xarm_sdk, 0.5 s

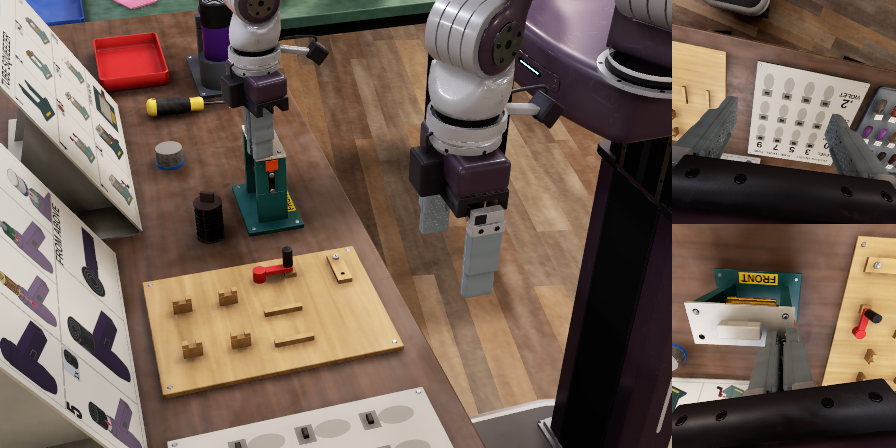R 449 -128 126, 0 0 -100, -23 97 0, 8. L 356 332 250, 0 0 -100, 0 100 0, 94. Base. Camera 664 966 767, -23 -79 -57, -96 29 0
right.set_servo_cartesian([448.9, -128.4, 125.9, 179.8, 0.1, -166.7])
right.set_gripper_position(68)
left.set_servo_cartesian([355.8, 331.8, 250.4, -179.7, -0.1, 180.0])
left.set_gripper_position(850)
base.move(0.0, 0.0, 0.0)

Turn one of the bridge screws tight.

right.set_servo_cartesian([449.6, -128.4, 126.1, 179.8, -0.2, -233.8])
right.set_gripper_position(0)
left.set_servo_cartesian([356.2, 331.8, 250.2, -179.7, -0.1, 180.0])
base.move(0.0, -0.2, 0.0)
